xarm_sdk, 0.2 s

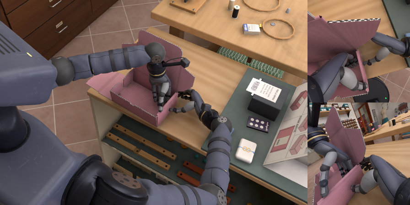R 611 -86 843, -21 88 -42, 94 31 17, 62, tips 14 8 124, 21 85 125, 4 85 125, -13 85 121, -27 87 109. L 555 -70 857, -58 -32 -75, -76 -13 64, 64, tips 16 -6 125, 21 -83 125, 4 -85 125, -12 -85 121, -27 -87 109. Base. Camera -100 -395 1800, 54 30 -78, 52 -86 3
right.set_servo_cartesian([610.9, -86.4, 843.2, 157.9, -62.8, 128.1])
right.set_gripper_position(552)
right.move_thumb(14.1, 7.7, 124.0)
right.move_index(21.0, 85.1, 125.5)
right.move_middle(3.8, 84.9, 125.1)
right.move_ring(-12.8, 85.3, 121.5)
right.move_little(-27.2, 87.2, 109.2)
left.set_servo_cartesian([554.9, -70.0, 856.9, 139.5, -9.5, -72.2])
left.set_gripper_position(564)
left.move_thumb(15.6, -5.5, 124.7)
left.move_index(20.8, -83.1, 125.2)
left.move_middle(3.7, -85.3, 125.0)
left.move_ring(-12.4, -85.3, 121.4)
left.move_little(-27.1, -87.5, 109.0)
base.move(0.0, 0.0, 0.0)

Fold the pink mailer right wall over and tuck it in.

right.set_servo_cartesian([611.2, -83.1, 842.5, 157.4, -63.0, 128.2])
right.set_gripper_position(421)
right.move_thumb(17.1, 13.7, 124.9)
right.move_index(21.0, 85.0, 125.5)
right.move_middle(3.9, 84.0, 125.1)
right.move_ring(-12.8, 85.4, 121.5)
left.set_servo_cartesian([553.3, -73.8, 847.7, 139.9, -9.7, -72.3])
left.set_gripper_position(547)
left.move_thumb(15.5, -9.1, 125.0)
left.move_index(23.8, -86.1, 125.2)
left.move_middle(3.7, -85.1, 125.1)
left.move_ring(-12.4, -85.5, 121.4)
